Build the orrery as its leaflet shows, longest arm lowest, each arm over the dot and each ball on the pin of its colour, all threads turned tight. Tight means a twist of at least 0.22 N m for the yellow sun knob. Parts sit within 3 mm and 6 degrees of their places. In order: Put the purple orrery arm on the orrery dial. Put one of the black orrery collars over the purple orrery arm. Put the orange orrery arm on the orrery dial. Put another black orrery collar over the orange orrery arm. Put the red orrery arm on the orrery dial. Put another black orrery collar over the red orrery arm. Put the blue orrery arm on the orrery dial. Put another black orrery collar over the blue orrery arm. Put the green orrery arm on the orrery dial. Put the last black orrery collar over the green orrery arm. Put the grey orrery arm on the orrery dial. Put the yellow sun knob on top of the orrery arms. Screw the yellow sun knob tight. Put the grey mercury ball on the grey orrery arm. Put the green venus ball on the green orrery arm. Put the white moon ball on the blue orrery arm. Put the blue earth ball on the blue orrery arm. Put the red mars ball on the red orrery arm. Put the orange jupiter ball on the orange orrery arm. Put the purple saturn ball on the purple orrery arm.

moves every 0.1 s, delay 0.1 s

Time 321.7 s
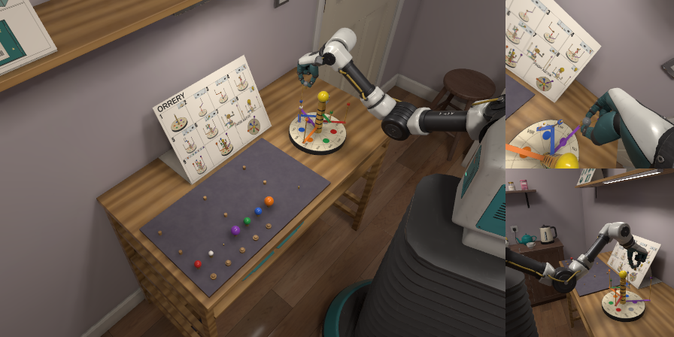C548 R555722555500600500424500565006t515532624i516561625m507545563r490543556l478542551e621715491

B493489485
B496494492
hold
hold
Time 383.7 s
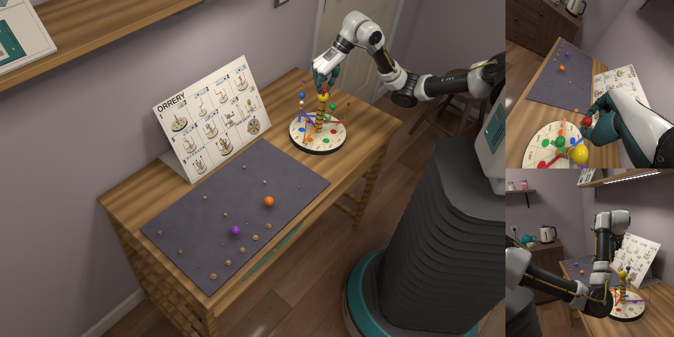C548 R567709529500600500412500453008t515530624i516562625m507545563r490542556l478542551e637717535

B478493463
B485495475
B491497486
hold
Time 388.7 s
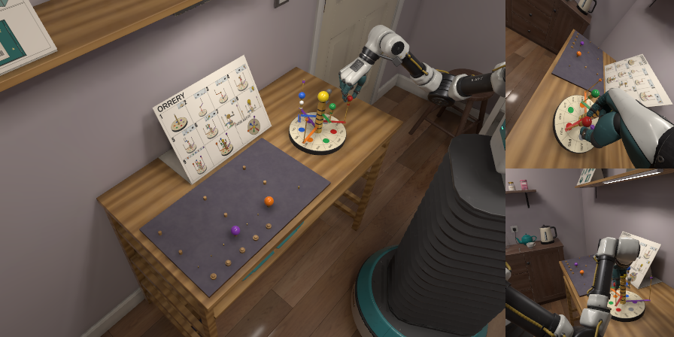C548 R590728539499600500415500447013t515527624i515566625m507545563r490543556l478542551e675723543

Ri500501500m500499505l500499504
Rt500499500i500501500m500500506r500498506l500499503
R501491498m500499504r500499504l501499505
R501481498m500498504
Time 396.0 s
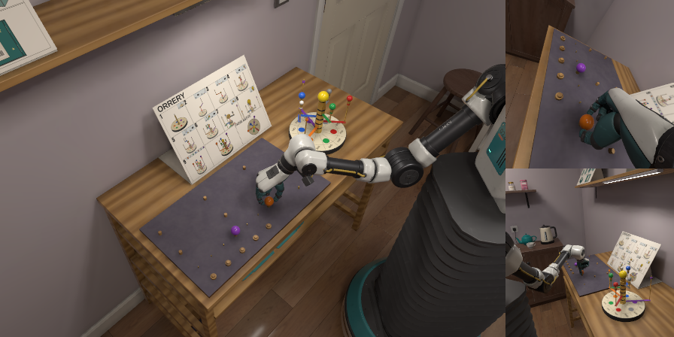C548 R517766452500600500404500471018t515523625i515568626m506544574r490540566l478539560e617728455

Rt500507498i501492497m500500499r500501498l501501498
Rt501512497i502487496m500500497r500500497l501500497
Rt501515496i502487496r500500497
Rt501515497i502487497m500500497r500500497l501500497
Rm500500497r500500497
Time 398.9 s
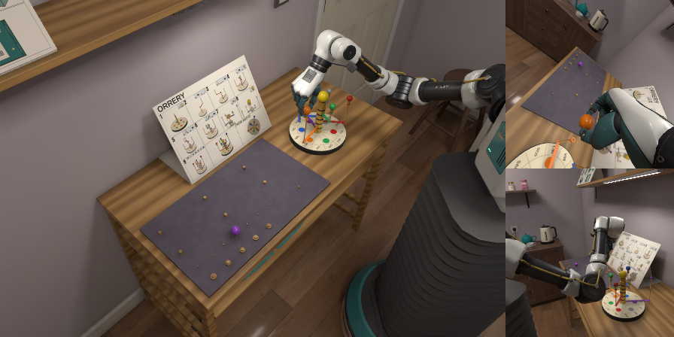C548 R548718513499600501429500430016t515524624i515566625m506545563r490542556l478541551e630712526

R508506513499497500500
R504512506
R502510502
hold
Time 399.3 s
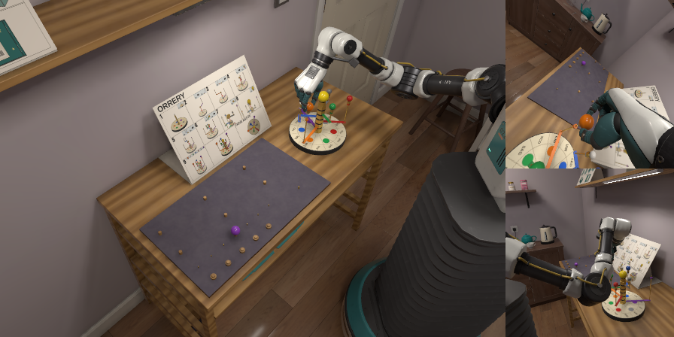C548 R551721518499600500431499427016t515524624i515566625m506545563r490542556l478541551e636708533

R501500499
hold
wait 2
R501500499
R500502498
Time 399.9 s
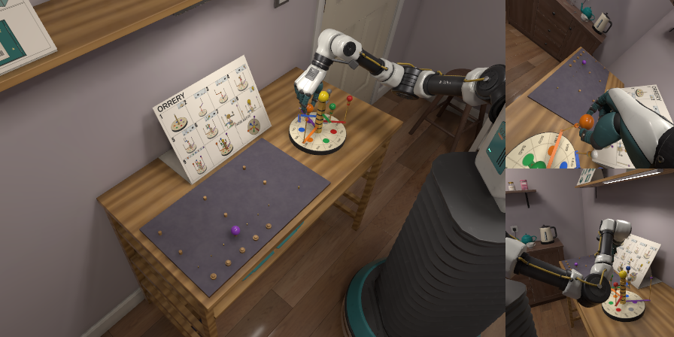C548 R551722518499600500431499427016t515524624i515566625m506545563r490542556l478541551e637708533

R500504498
R500504498501500499500
R501504499
R501502499
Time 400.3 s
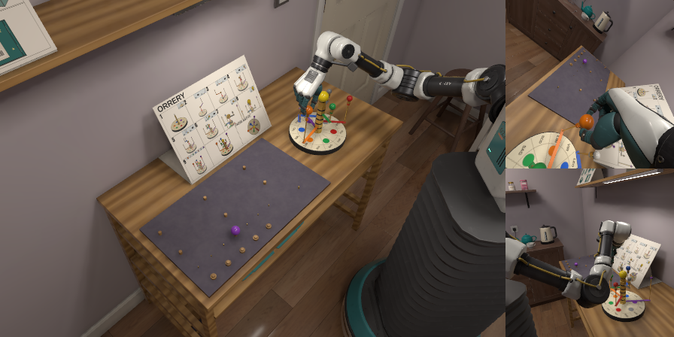C548 R550724517500600500431500427016t515524624i515566625m506545563r490542556l478541551e636710532

R501502499
R501502499
R501503499
R501503499
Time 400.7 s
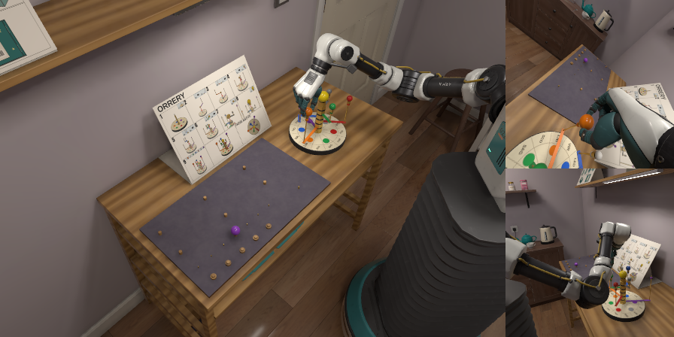C548 R550726518500600501431501427016t515524624i515566625m506545563r490542556l478541551e637710532

R501503499
R501502499
hold
R501498499
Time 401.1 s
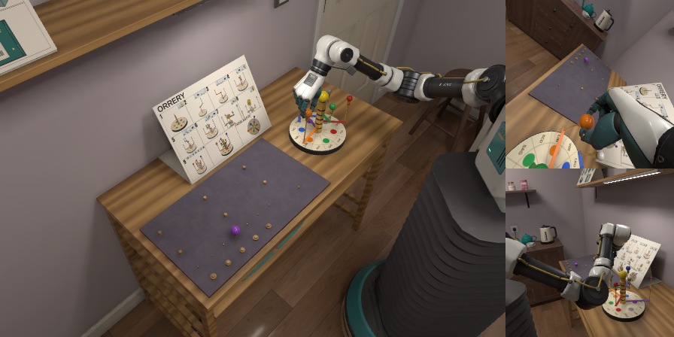C548 R550727518500600501431500427016t516525624i515566625m506545563r490542556l478541551e637711531

hold
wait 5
Rt500511498i501489497r500501500
Rt500504499i500496499
Rt500499500i500501500r500499500
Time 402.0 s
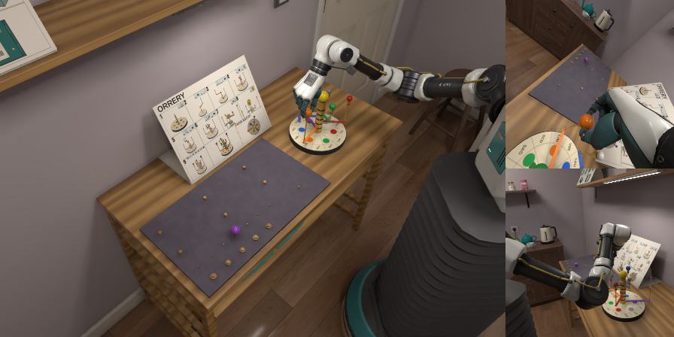C548 R550727518500600501431501427016t515524624i515566625m506545563r490542556l478541551e637711531

Rt500497500i500503500r500499500
Rt500496500i500503500
Rt500497500
Rt500499500i500503500m500499502r500500501l500499501
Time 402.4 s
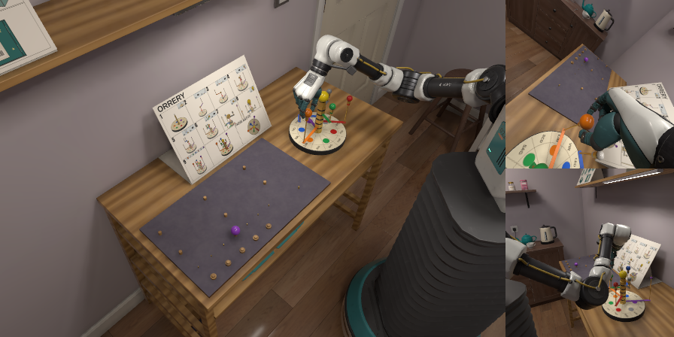C548 R550727518500600501431501427021t515521624i515570625m506545563r490542556l478541551e637711531

Rt500501500m500499505r500498503l501498503
R501497499t500501500i500502500m500498507r500499506l501499505
R501490499m500499507
R501481499m500500506r500500503l500500502
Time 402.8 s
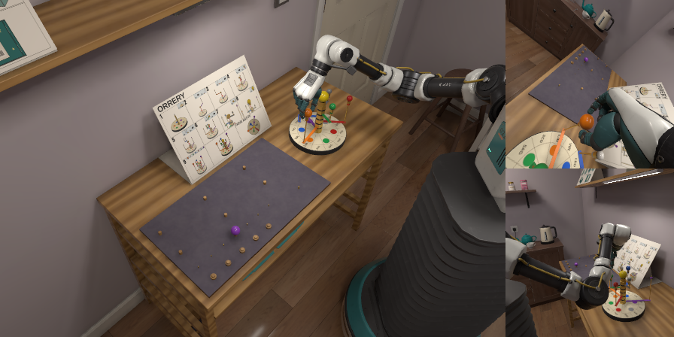C548 R550727518500600500431501427022t515521624i515572625m506543569r490540561l479540555e637711531

R500469497r500500502l500500502
R499461495r500500502
R495463490500502501500m500500501r500500502l500500502
R491474483500503500500t500496501i500503500m500500501r500500502l500500502
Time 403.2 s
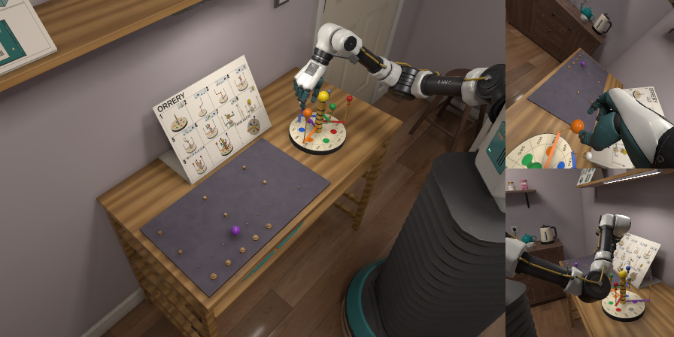C548 R550715517500600501431500428022t515521624i515573625m506543573r490540564l478540557e633708532

R485492474500505500500r500500502
R480506466500507500500t500497500i500503500
R477518460500508500500l501500501
R475524458500508500500
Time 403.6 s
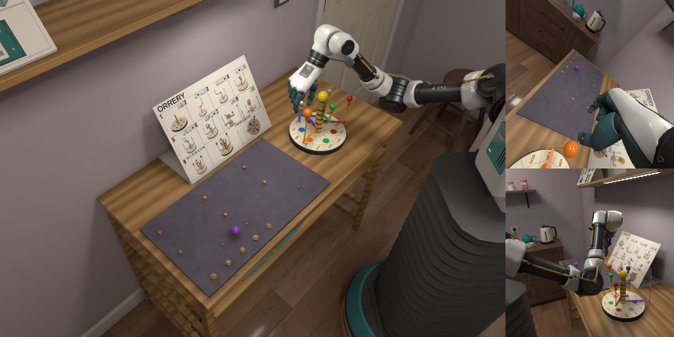C548 R543713506500600500425500433027t515518624i515576625m506543574r490540566l478540559e623712521

R475527457501508500500
R475527457501509500500
R475527456501509501500
R474528457500509501500
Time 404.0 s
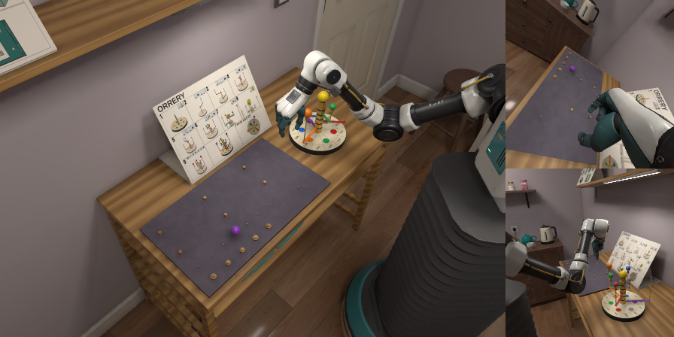C548 R532725489501600500418501443027t515518624i515576625m506543574r490540566l479539559e614721497

R474528457500509501500
R474528457501509500500
R475528457501509501500
R474529457501509501500
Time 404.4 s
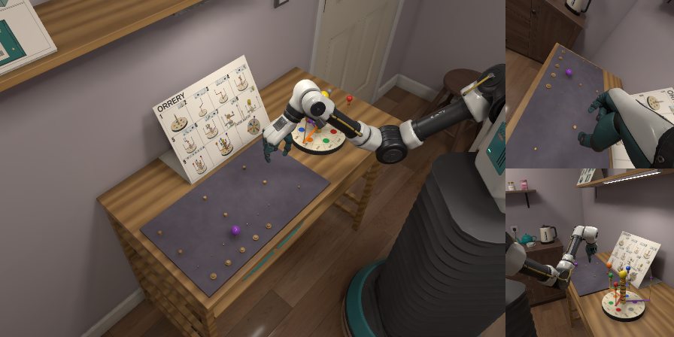C548 R521737471501600500412501453027t515518624i515576625m506543574r490540566l479539559e611724475

R474528457501509501500
R474527458501509501500
R477526461500508501500
R480522467500507501500
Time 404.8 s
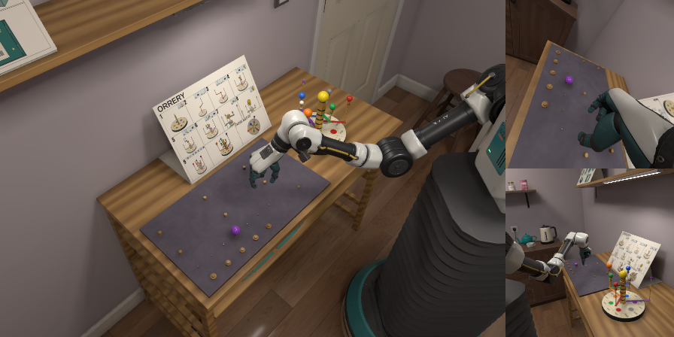C548 R511749454501600500406501465027t515518624i515576625m506543574r490540566l479539559e609721459

R485516475500505501500
R489511483500504501500
R495506492
R499501497
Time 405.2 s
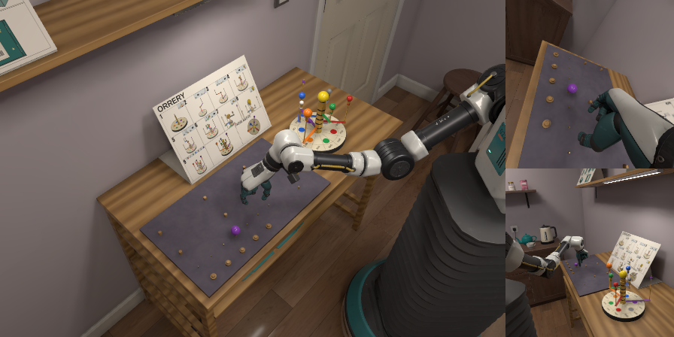C548 R505755444501600500404501471027t515518624i515576625m506543574r490540566l479539559e606716452

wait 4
R501499500
hold
hold
hold
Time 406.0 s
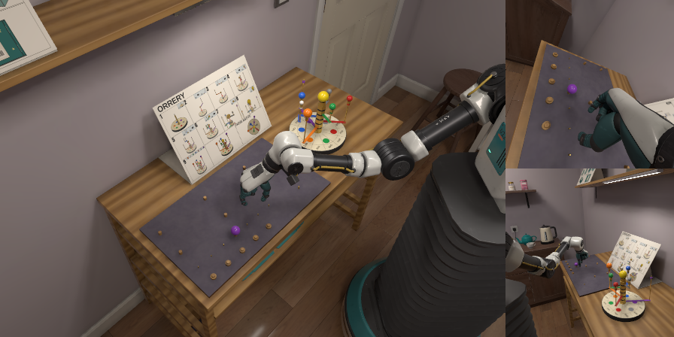C548 R505756444501600500404500471027t515518624i515576625m506543574r490540566l479539559e606716452

B502502500
B510510500
B521520501
R497500495501500500500 B529527501
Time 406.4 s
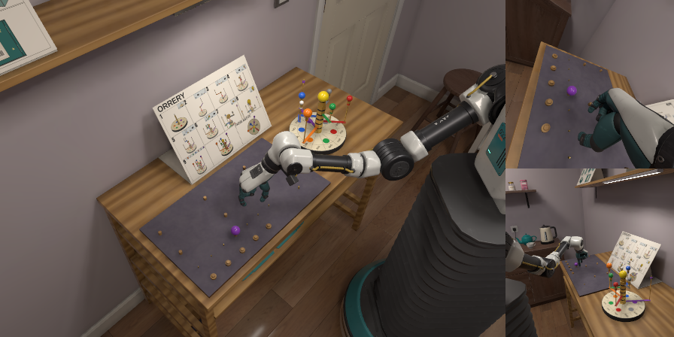C548 R503755443500600499404500471027t515518624i515576625m506543574r490540566l479539559e604715450

B531530501
B528527501
B519518501
B507507500
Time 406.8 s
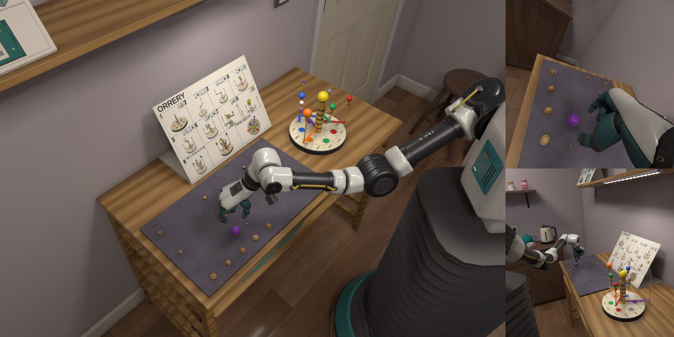C548 R488756427501600501404501471027t515518624i515576625m506543574r490540566l479539559e592715437

hold
hold
hold
hold
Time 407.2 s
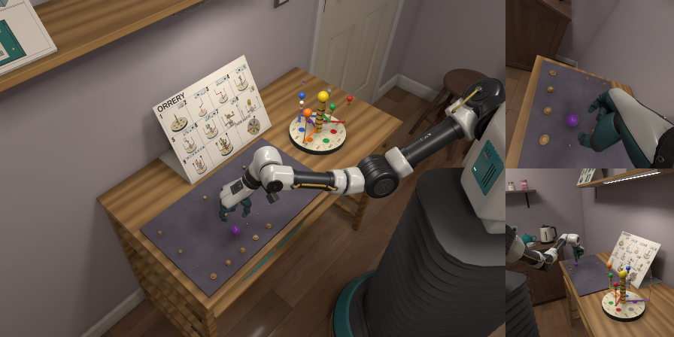C548 R490755429500600500404500471027t515518624i515576625m506543574r490540566l479539559e591716435

hold
hold
hold
hold
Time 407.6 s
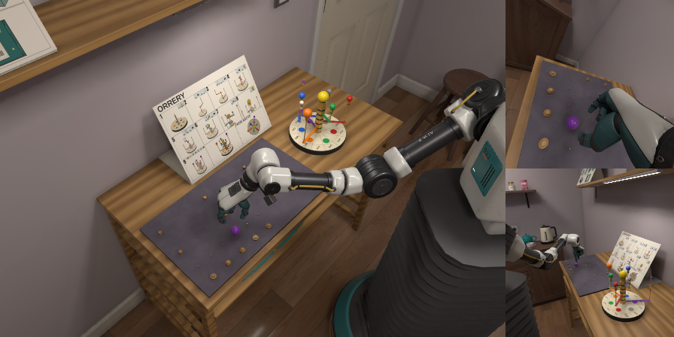C548 R488756428500600500404500471027t515518624i515576625m506543574r490540566l479539559e590715435

hold
hold
R502505494
R503512490
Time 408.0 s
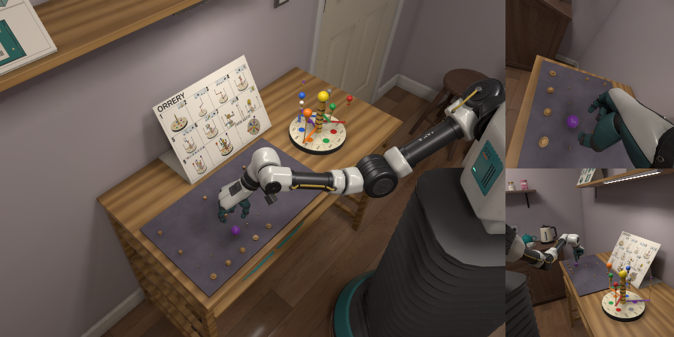C548 R489756428500600500404500471027t515518624i515576625m506543574r490540566l479539559e590716435

R504518489
R503517491
R502515494
R501512497
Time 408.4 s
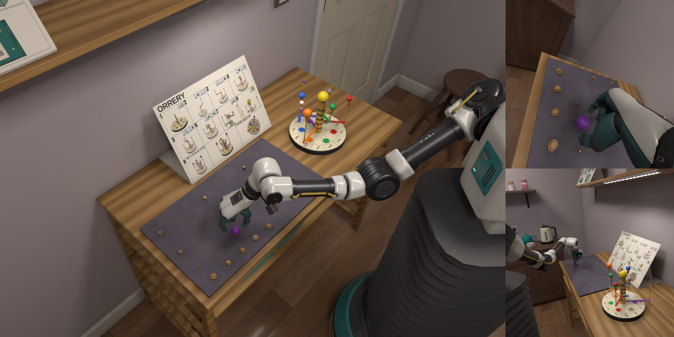C548 R490763424500600500404500471027t515518624i515576625m506543574r490540566l479539559e591717434

R501507499
hold
hold
Rt500505500i500495500
hold
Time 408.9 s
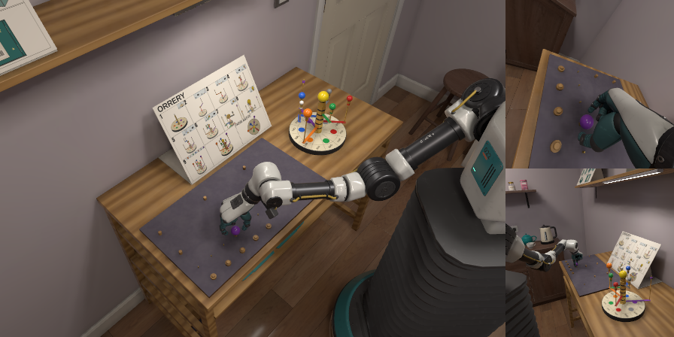C548 R490766424500600500404500471027t515518624i515576625m506543574r490540566l479539559e592717434

Ri500495500
Rt500504500i500495500
Ri500495500
Rt500503500i500494500
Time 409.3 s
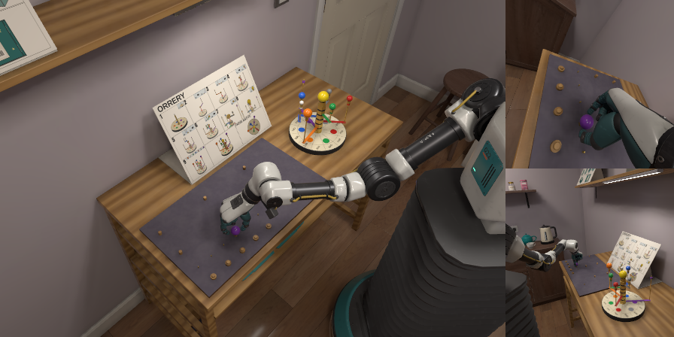C548 R490766424500600500404500471020t515523624i515571626m506543574r490540566l479539559e592717434

Rt500503500i500494500
Rt500501500i500497500
Rt500504499i500494498
Rt500510498i501490497m500500497r500500497l500500498
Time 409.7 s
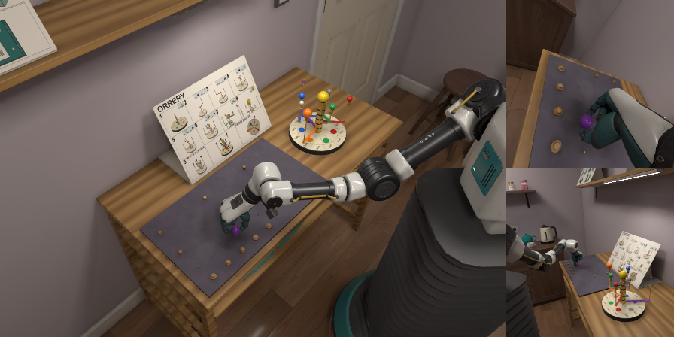C548 R490766424500600500404500471016t515524624i515567626m506543574r490540566l479539559e592717434

Rt501515496i502486495
Ri502487496m500500497r500500497l501500497
Rt501515496i502487496m500500497r500500497
Rm500500497l501501498
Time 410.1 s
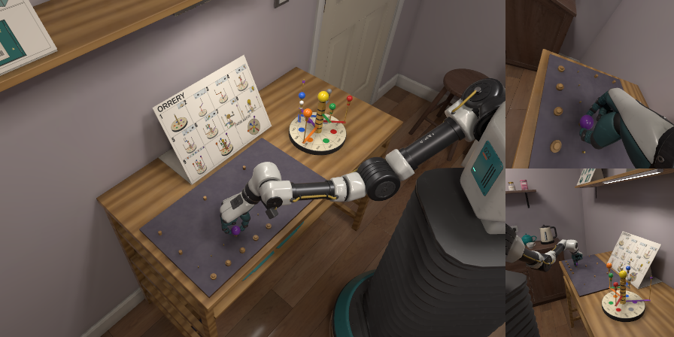C548 R490766424500600500404500471014t515525624i515565625m506543571r490540563l479540557e592717434

Rm500500497r500500497l500500498
Rm500500497r500500497l500500498
hold
Rm500500497r500501497l500501498
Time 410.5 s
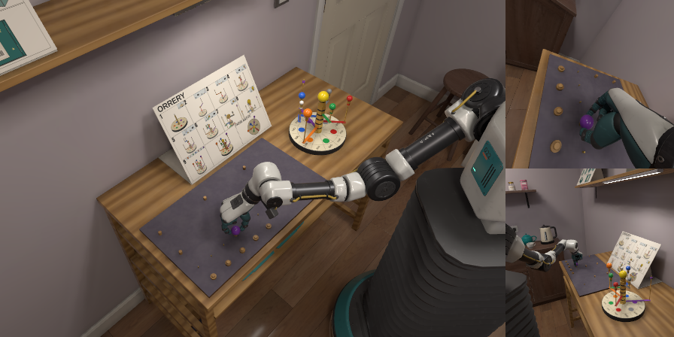C548 R490766424500600500404500471014t515525624i515565625m506544568r490540560l479540555e592717434

R501497498
Rt501514497m500500497l500501498
hold
Rm500501498r500501499
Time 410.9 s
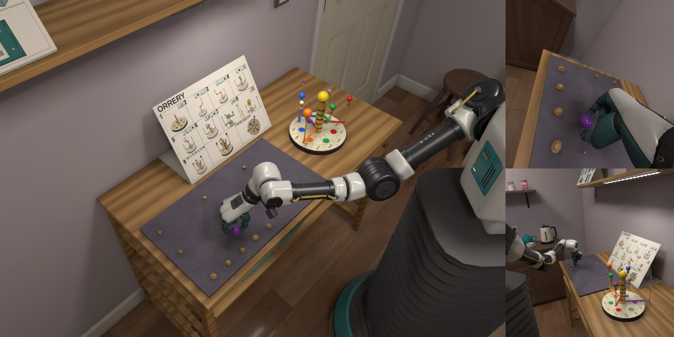C548 R490766424500600500404500471014t515525624i515565625m506544564r490541557l478541552e592717434

hold
hold
R501490499m500501500r499501499l500501499
R502480501
R504472506500502500500
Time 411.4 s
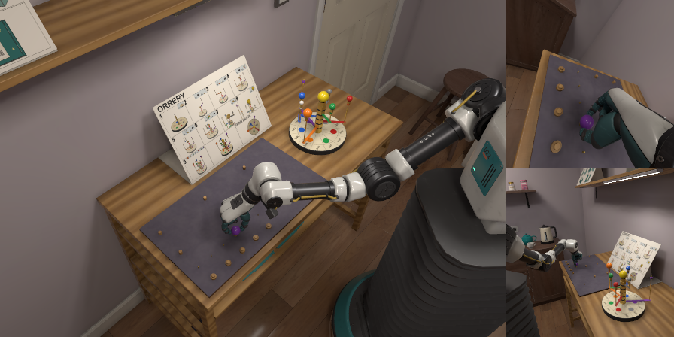C548 R490765424500600500404500471015t515525624i515565625m506545563r490542556l478541551e592717434

R508471514500506500500
R513474528500510500500
R517479539500514500500
R521482546500516500500
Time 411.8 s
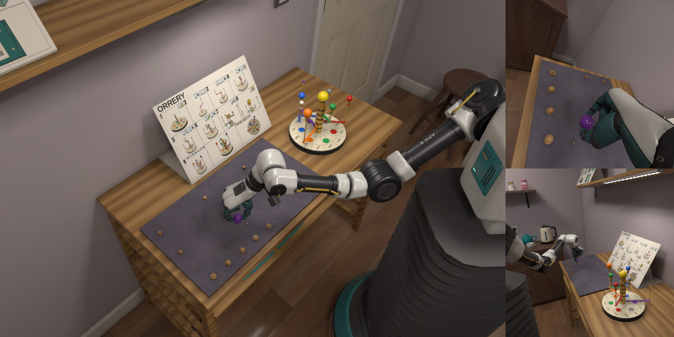C548 R492754430500600500402500478015t515525624i515565625m506545563r490542556l478542551e594720435

R522482550500518500500
R522481551500518499500
R522481550500518499500
R522481551501519499500
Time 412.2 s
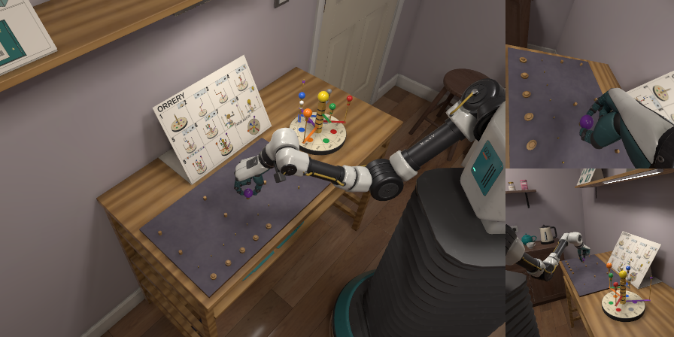C548 R501748450500600499400500502015t515525624i515565625m506545563r490542556l478542551e599727442

R523481551501519500500
R523480551501518500500
R523481550500518499500
R522481550500518499500
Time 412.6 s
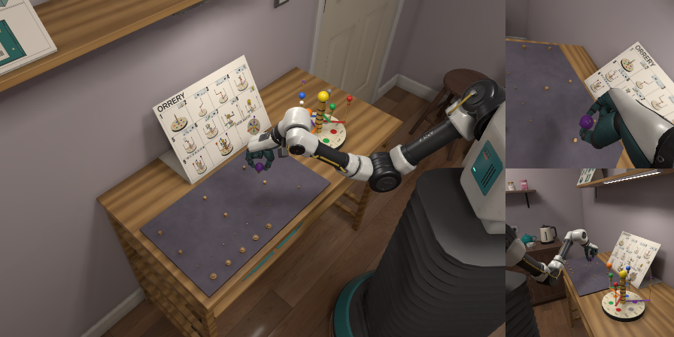C548 R509740471499600500404499528015t515525624i515565625m506545563r490542556l478542551e602730453

R522481551500519500500
R522482550500518500500
R522481550501518499500
R522480549501518499500
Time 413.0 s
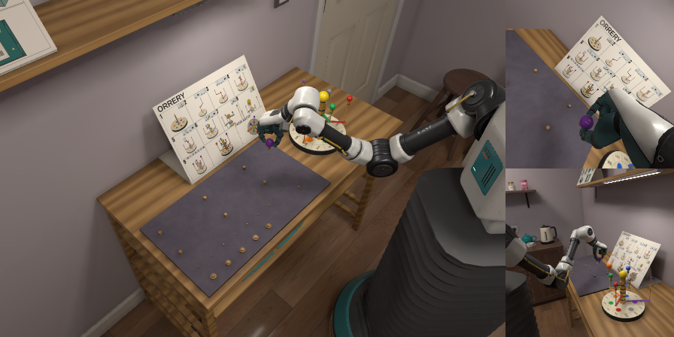C548 R518734492500600499415500552015t515525624i515565625m506545563r490542556l478542551e604730469

R522480549500518500500
R523481550500518500500
R522481550500518500500
R522481550501518500500
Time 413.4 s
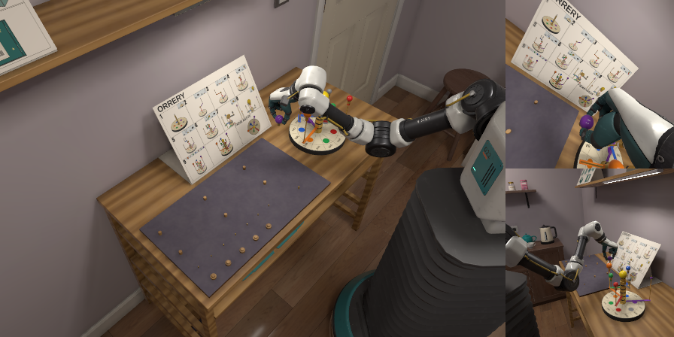C548 R527727513500600499430500572015t515525624i515565625m506545563r490542556l478542551e607726486

R523481551501518499500
R523481549500518499500
R523480550500519500500
R523480550501518500500
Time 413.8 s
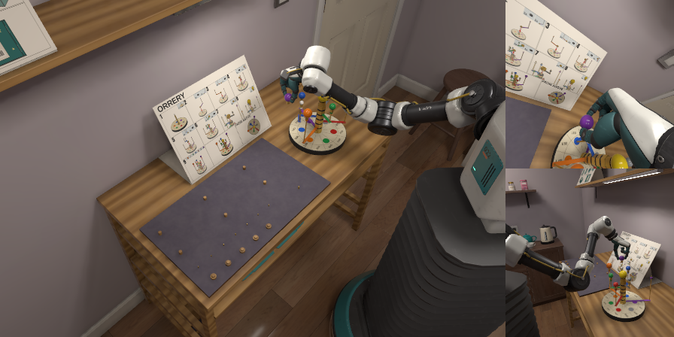C548 R535720534500600500451501587015t515525624i515565625m506545563r490542556l478542551e612718503

R522480550501518500500
R522480550500518500500
R522483547500518500500
R520490543501516500500
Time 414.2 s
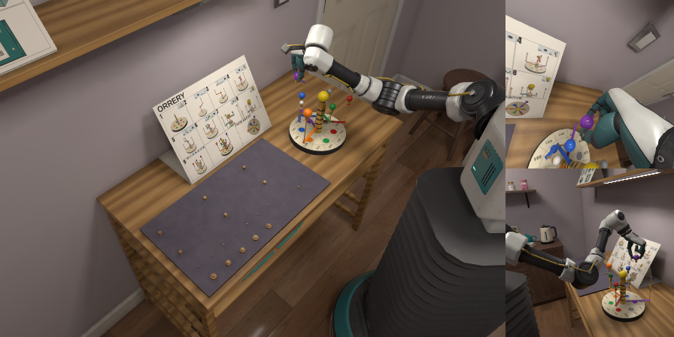C548 R544713555500600499475501597015t515525624i515565625m506545563r490542556l478542551e616708515

R517501536501513500500
R512514525501509500500
R508523515501506500500
R505524507
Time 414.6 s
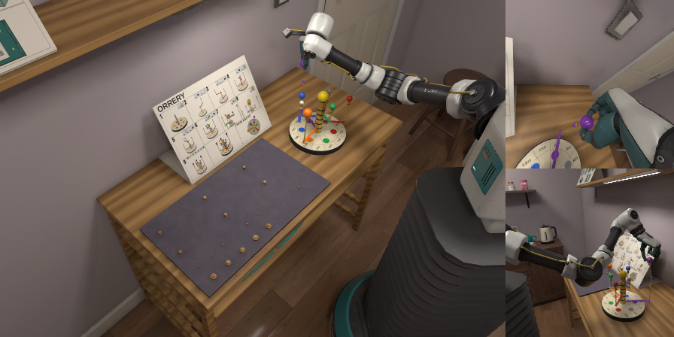C548 R551713570500600499494501600015t515525624i515565625m506545563r490542556l478542551e619703520

R502518501
R501509499
hold
hold
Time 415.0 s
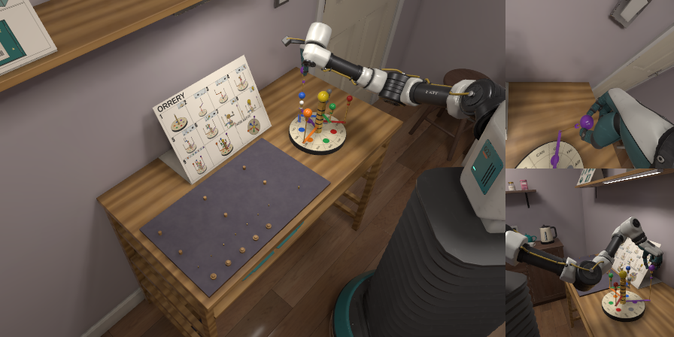C548 R551722573500600500496500600015t515525624i515565625m506545563r490542556l478542551e622705520

hold
R501499499
R502501499
R503503499
R503504499
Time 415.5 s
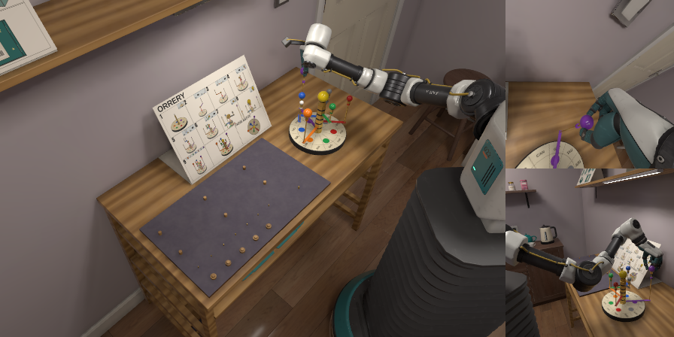C548 R552722573500600500496500600015t515525624i515565625m506545563r490542556l478542551e623705520

R502504499
R501502499
R501502499
R501502499
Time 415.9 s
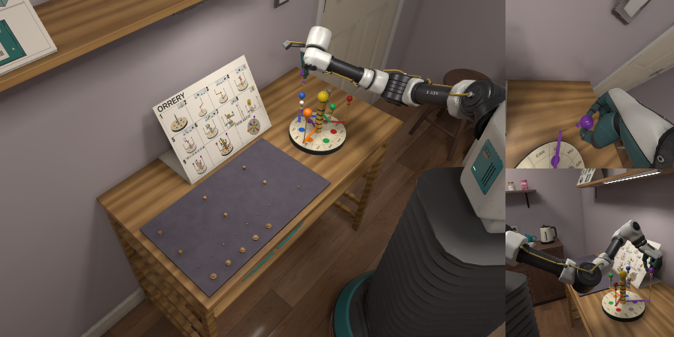C548 R552725573500600500496500600015t515525624i515565625m506545563r490542556l478542551e624706520

R501502499
R501503499
R501503499
R501503498
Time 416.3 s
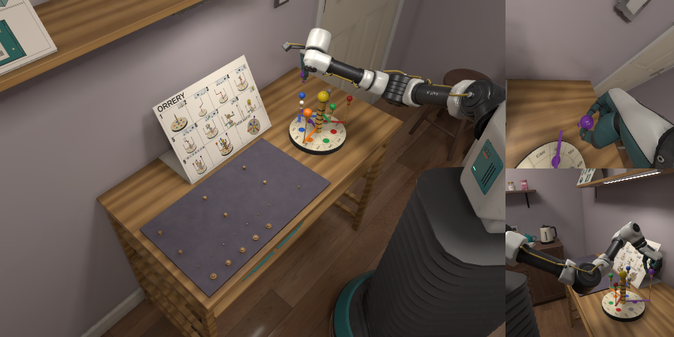C548 R552727573500600500496500600015t515525624i515565625m506545563r490542556l478542551e625706520

R501501498
hold
R501498499
hold
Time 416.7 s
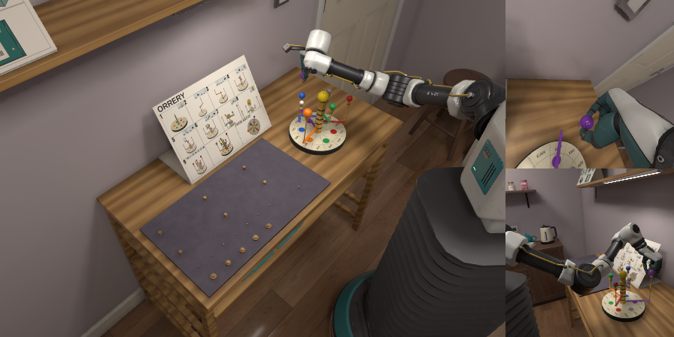C548 R552727573500600500496500600015t515525624i515565625m506545563r490542556l478542551e625707520

hold
hold
Rt501515496i502487497r500501500
hold
Rt501512497i502490498
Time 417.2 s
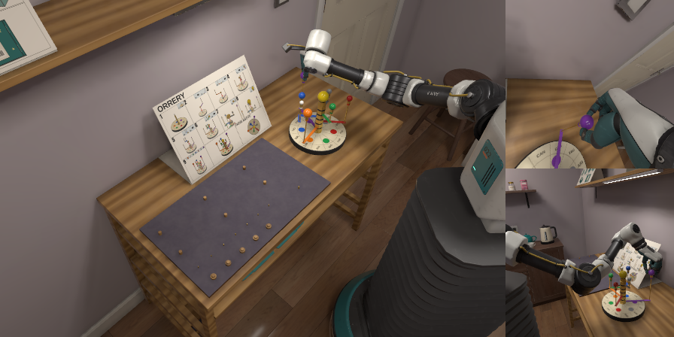C548 R552727573500600500496500600015t515526624i515566625m506545563r490543556l478542551e625707520

Rt500504499i500495499r500499500
Rt500498500i500500499
Rt500496500i500502499
Rt500496500i500503499
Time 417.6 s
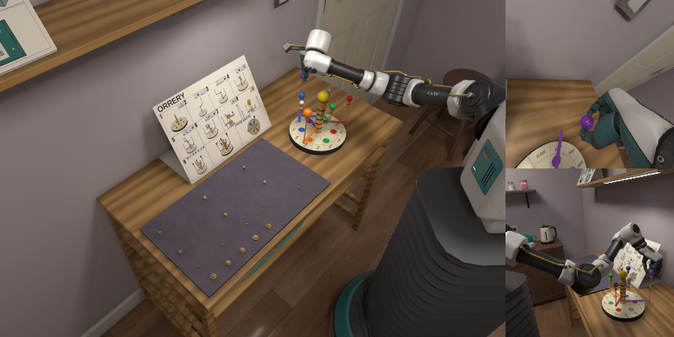C548 R552727573500600500496500600017t515524624i515567625m507545563r490542556l478542551e625707520

hold
R501497499t500499500i500503500m500500501r500500501l500500501
R501490499m500499505r500499504l500498504
R501480499i500502501m500498507r500499503l500499503
